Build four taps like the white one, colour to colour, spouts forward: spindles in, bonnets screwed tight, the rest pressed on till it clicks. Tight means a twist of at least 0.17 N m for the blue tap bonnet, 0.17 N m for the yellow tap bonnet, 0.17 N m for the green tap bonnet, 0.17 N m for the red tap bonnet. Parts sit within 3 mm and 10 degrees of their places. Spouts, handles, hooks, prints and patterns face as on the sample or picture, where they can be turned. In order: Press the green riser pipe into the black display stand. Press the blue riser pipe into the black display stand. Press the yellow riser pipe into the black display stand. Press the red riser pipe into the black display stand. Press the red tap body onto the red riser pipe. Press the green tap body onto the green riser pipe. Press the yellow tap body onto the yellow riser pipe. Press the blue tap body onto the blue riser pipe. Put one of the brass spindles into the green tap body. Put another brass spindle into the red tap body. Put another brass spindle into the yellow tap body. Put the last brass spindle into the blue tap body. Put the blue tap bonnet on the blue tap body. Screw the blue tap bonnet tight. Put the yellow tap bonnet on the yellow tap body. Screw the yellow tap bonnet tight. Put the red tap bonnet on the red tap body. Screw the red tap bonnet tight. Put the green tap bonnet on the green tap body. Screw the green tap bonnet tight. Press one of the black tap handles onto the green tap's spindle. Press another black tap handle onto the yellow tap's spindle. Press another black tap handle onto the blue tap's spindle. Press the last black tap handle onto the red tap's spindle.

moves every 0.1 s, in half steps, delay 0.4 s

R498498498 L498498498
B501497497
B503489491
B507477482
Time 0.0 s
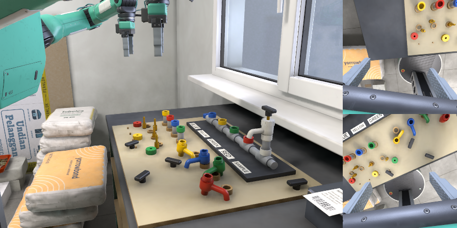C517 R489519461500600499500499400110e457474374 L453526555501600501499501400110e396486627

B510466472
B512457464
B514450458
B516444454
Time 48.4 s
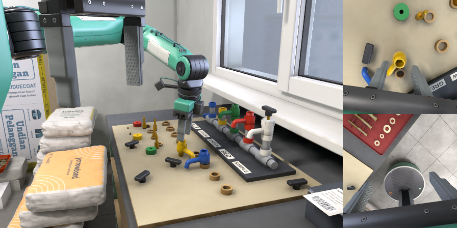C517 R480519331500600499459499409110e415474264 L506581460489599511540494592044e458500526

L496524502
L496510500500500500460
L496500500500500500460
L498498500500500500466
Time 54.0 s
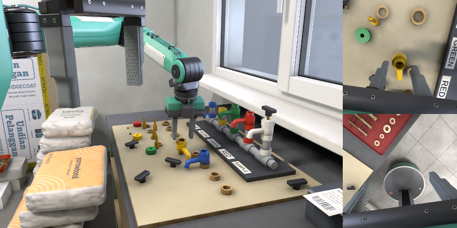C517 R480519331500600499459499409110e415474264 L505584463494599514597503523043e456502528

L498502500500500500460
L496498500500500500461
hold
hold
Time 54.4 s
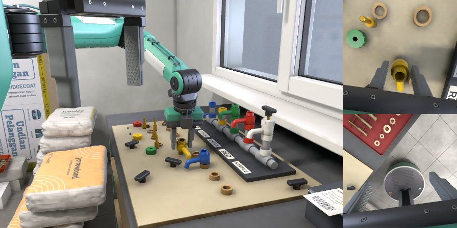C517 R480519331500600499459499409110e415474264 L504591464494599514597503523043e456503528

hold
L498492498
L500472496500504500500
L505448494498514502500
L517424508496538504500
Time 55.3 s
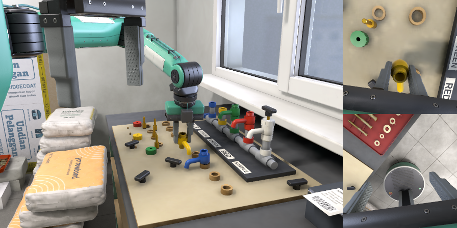C517 R480519331500600499459499409110e415474264 L505584464495599514599504514031e455503528

L566462583490592503500
L568468585492592501500
L566470585492590499500
L563472580492580497500
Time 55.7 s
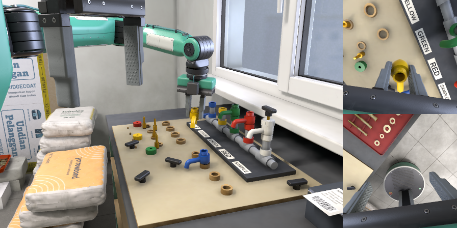C517 R480519331500600499459499409110e415474264 L517568476497600508590506456031e449501532

L559476576494570497500
Re502502502 L548486561498554498500e523490486
L536494544500536496500
L520498526500518496500
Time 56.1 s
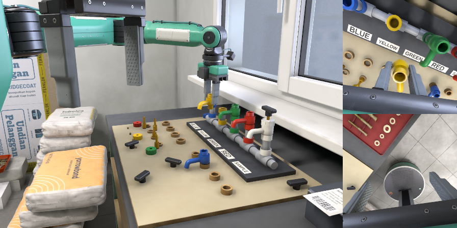C517 R480519331500600499459499409110e415474264 L532561495499600502542502409031e448501533

L505504513
L500502502
hold
L498498498
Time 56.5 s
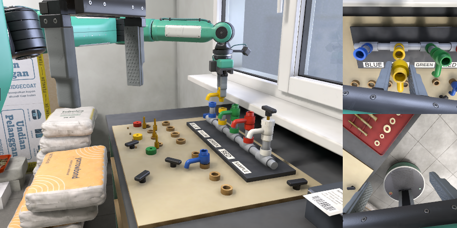C517 R480519331500600499459499409110e415474264 L543559507501600500508500400031e451500531

hold
hold
L500500496500498502500
L503504494500498504500
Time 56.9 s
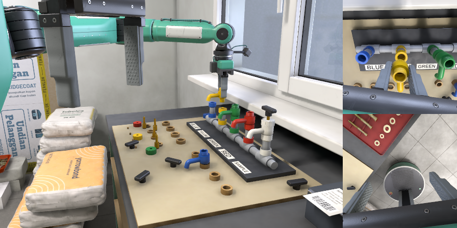C517 R480519331500600499459499409110e415474264 L543560508501600500507500400031e451500531

L501510494
L498516498
L496520500
L496524500
L496528500
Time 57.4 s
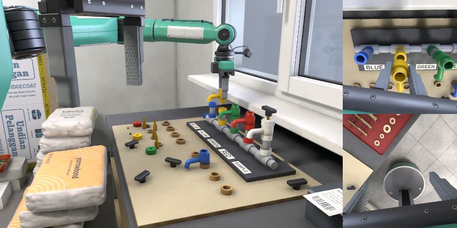C517 R480519331500600499459499409110e415474264 L544561507499600500508500400031e453500530

L496530500
L498534498
L498540500
L498544500
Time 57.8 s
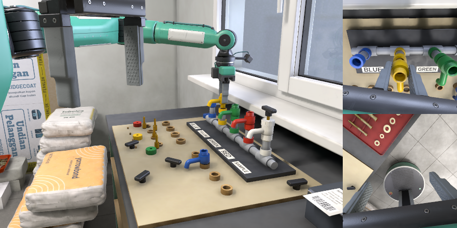C517 R480519331500600499459499409110e415474264 L544566507499600500508500400031e454500530

hold
hold
hold
L496520500500500502500
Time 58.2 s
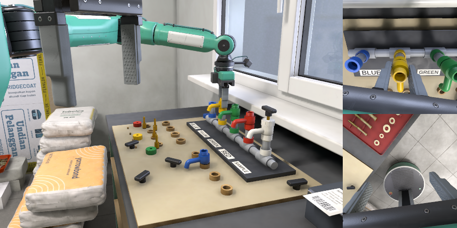C517 R479518331500600500459500409110e415474264 L544569507501600500508500400031e454501529

L498502500500500500510
L498498498
L496496498
hold
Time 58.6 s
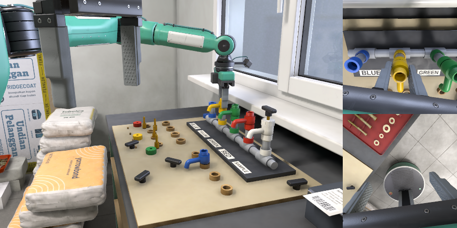C517 R479519331500600500459500409110e415474264 L544569507500600500509500400031e455501529

L494486497
L496470500
L496452498
L492446481500498500503
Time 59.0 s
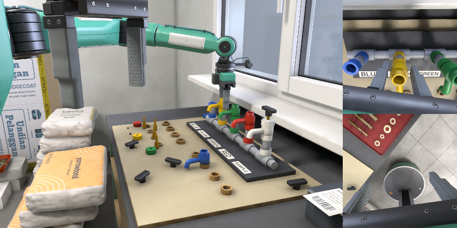C517 R481519331500600499459499409110e415474264 L545570507500600500508500400041e454501529

L484454458500496500500
L473476429500494500500
L463500404500494498500
L458516393500492498500e509494493
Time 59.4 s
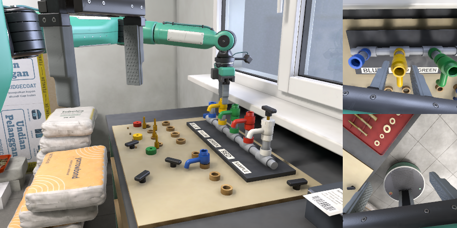C517 R480518331500600499459499409110e415474264 L544564507500600500508500400041e453500530

L458524393500490498500e515492487
L458528391500490498500e522494482
L458530393500492498500
L460528394500492498500
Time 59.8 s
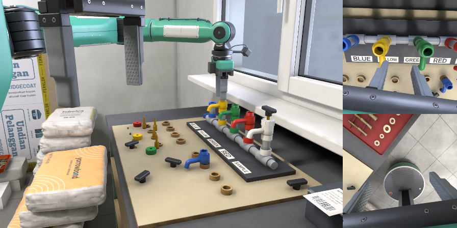C517 R480518331500600499459499409110e415474264 L539559492501600500512500401044e452500530

L460532396498490498500
L461536402498492498500
L466538414500494498500e544498462
L474538435500496500500e540498464
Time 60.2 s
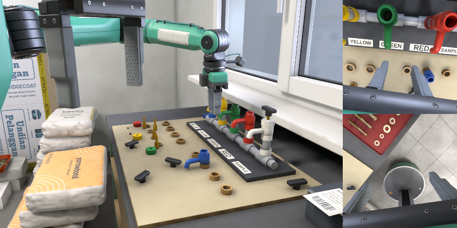C517 R480519331500600499459499409110e415474264 L530565469503600501519501402044e456499528

L482536456498496500500e529502473
L488528477
L495514493
L498504500
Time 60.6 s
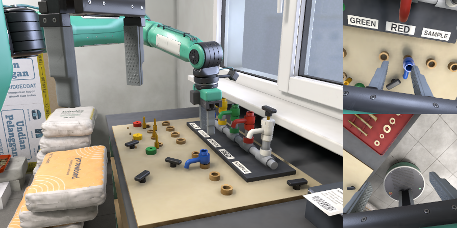C517 R480518331500600499459499409110e415473264 L522574448504600502526500403044e465499521

L498500500
hold
hold
L496520498502502496500
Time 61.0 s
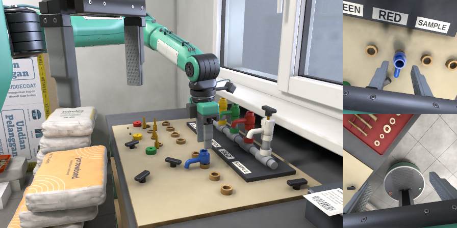C517 R480519331500600499459499409110e415474264 L520580442504600501527500404044e469500517

L496544500503502492500
L498548500
L500538500
L500524500
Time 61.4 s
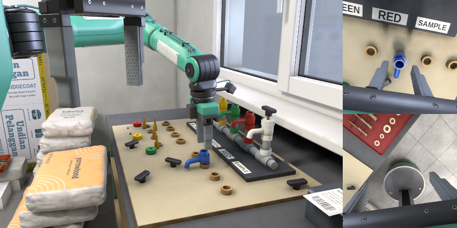C517 R480519331500600499459499409110e415474264 L520581442505600501527499404044e469500517

L498510500502500500460
L498500500502500500460
L498498500500500500460
L498498500500500498490
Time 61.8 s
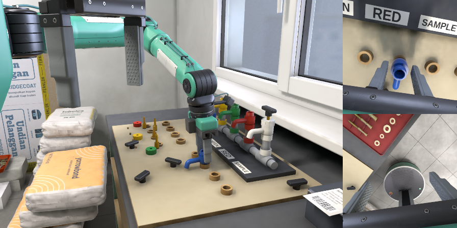C517 R480519331500600499459499409110e415474264 L520591442507600502526500404044e470502516

L498498500500500498490
L498496500500500500490
L496490498
L496468498
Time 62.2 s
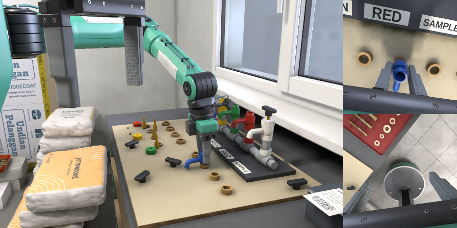C517 R480519331500600499459499409110e415474264 L520592442507600502526500404030e471503515

L494438499
L491406509500500502500e480476518
L492386523e471470525
L502386546498500502500
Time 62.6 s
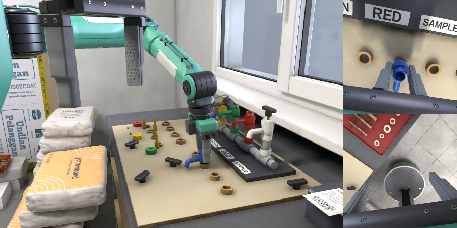C517 R480519331500600499459499409110e415474264 L520590442507600502526500404030e470503515

L507402573500500504500
L517432598500498504500
L521462615
L524482623500500502500
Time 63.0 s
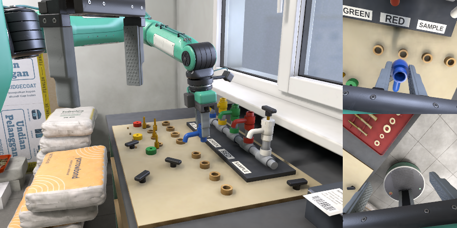C517 R480519331500600499459499409110e415474264 L519570445507600502526500403030e465498520

L524492623500500502500
L524498623
L526496623502500502500
L526496625502500504500
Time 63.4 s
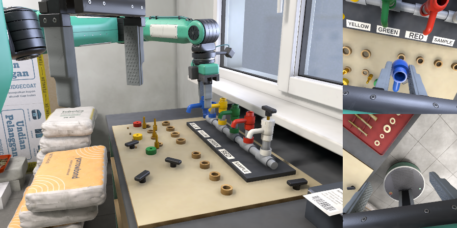C517 R480519331500600499459499409110e415474264 L523557468505600501527500404030e453499530

L526498623500498502500
L525500619
L523500613502500500500
L519504594
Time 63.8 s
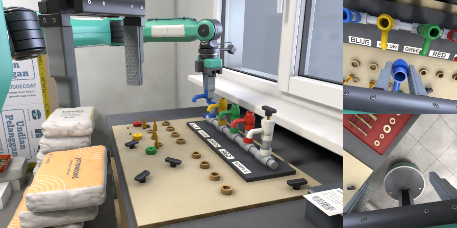C517 R480519331500600499459499409110e415474264 L530556496502600500527500404030e444502535

L515508572502500500500
L508510541
L502508516
L500504504
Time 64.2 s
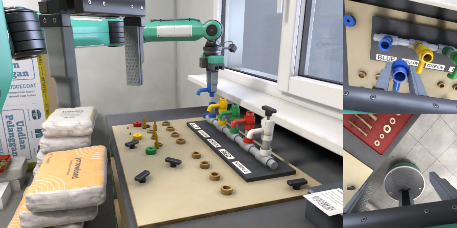C517 R480519331500600499459499409110e415474264 L536557522500600500527500404030e442502536

hold
hold
hold
hold
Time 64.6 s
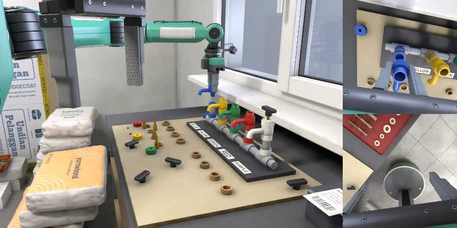C517 R480519331500600499459499409110e415474264 L538560530500600500527500404030e443502536

L498508500
L496520500498500502500
L496526500
L498526500
L498528498
L496530498
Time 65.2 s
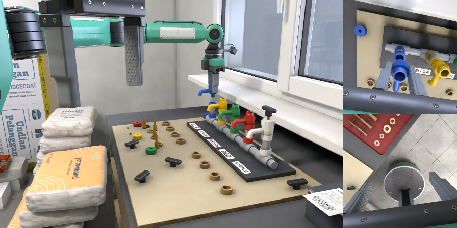C517 R480519331500600499459499409110e415474264 L538561530500600500527500404030e444502535

L496536500
L496540500
L498544502
L498544502
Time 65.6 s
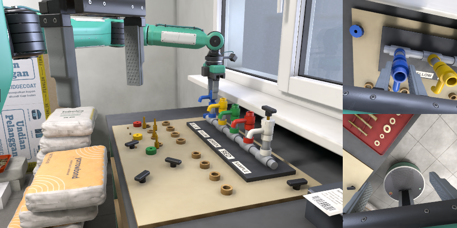C517 R480519331500600499459499409110e415474264 L538567530499600499527500404030e445502535

hold
hold
L496520500500500502500
L498502500500500500511
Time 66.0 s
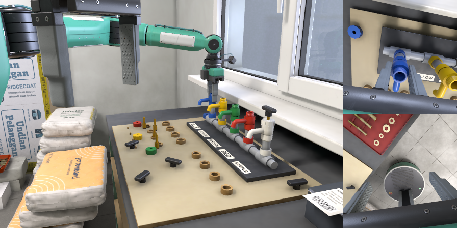C517 R479518330500600500459500409110e415474264 L538569530501600500528500404030e445502534

L498498498
L496496498
hold
L494486497
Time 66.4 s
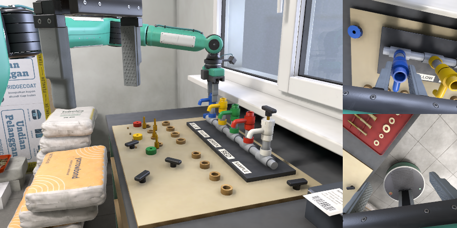C517 R480519331500600500459500409110e415474264 L538569530501600500528500404030e445503535

L496470498
L496452500500500500481
L480450498
L458458494
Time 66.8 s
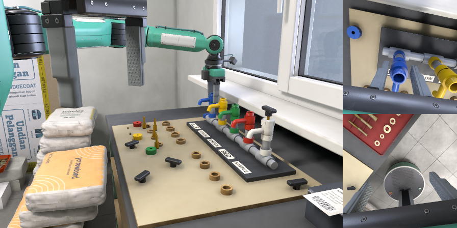C517 R480519331500600499459499409110e415474264 L538570530501600500528500404041e444503535

L425484491
L397512488
L387530487498498502500e405516529
L387538485e407518523
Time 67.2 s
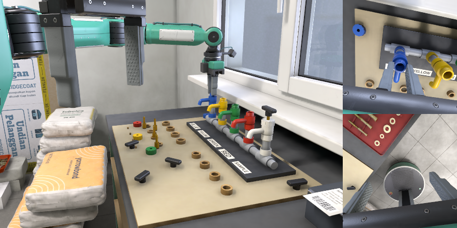C517 R480519331500600499459499409110e415474264 L536562530501600500528500404022e442502536

L389544485
L389544485
L395542486
L405542489e421508502
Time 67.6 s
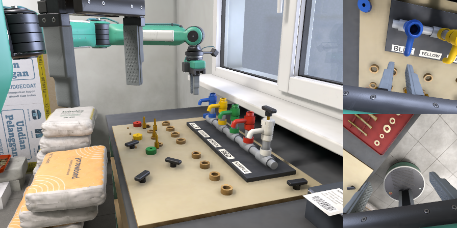C517 R480518331500600499459499409110e415474264 L516563528501600500528500404022e423505543

L425538491
L444532493
L468522495
L484512498
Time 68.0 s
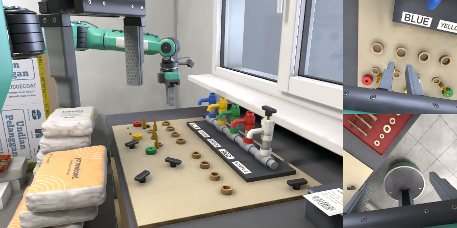C517 R480518331500600499459499409110e415474264 L493572525501600500528500404022e402506546

L494504499
L496500500
hold
hold
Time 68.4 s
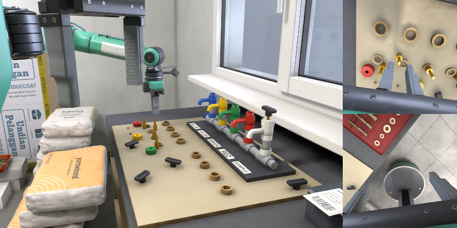C517 R480518331500600499459499409110e415474264 L481580523500600500528500404022e391507546

L498516500
L498536500502502502500
L498538500
L498532500e508508501
L498520500e504510500
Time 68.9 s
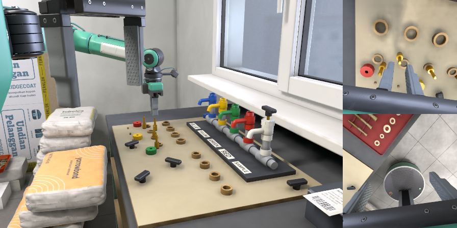C517 R480519331500600499459499409110e415474264 L480581523500600500528499404022e391507546

L498506500500500498478e502502500
L498500498
hold
hold
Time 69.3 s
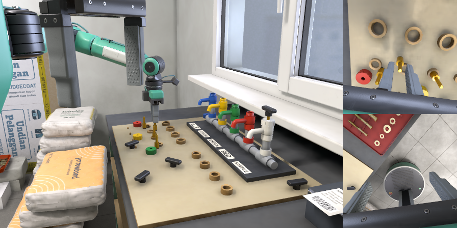C517 R480519331500600499459499409110e415474264 L480589524499600500527500404022e393507546

hold
hold
L498492500
L498468500
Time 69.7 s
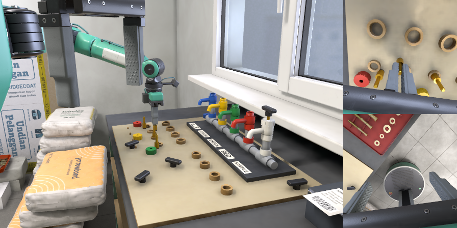C517 R480519331500600499459499409110e415474264 L480590523500600500527500404006e394507546

L502440496
L519414486e510498501
L543400474e538500502
L568408460e572500501
L587426450e603496496
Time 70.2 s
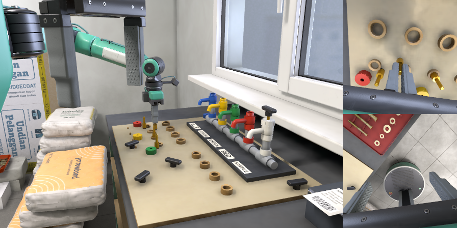C517 R480519331500600499459499409110e415474264 L480587524500600500527500404006e393507546

L598444443e618490489
L602456440e620488481
L602462440e619488473
L602464440e618486465
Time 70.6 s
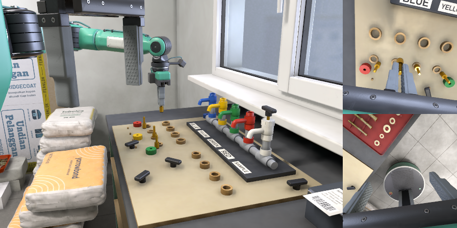C517 R480518331500600499459499409110e415474264 L489568518500600500527500404006e400506546

L602466440
L604466440
L600468443
L594472447
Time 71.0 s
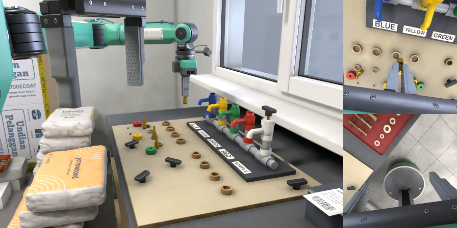C517 R480519331500600499459499409110e415474264 L512558506499600500528500404006e426504542

L579480453
L560488464e561488452
L534498481e533490471
L513502491
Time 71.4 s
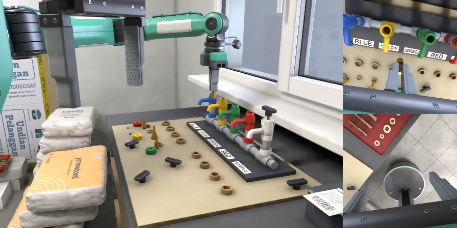C517 R480519331500600499459499409110e415474264 L535551493499600500528500404006e450501532

L502502498
hold
hold
hold
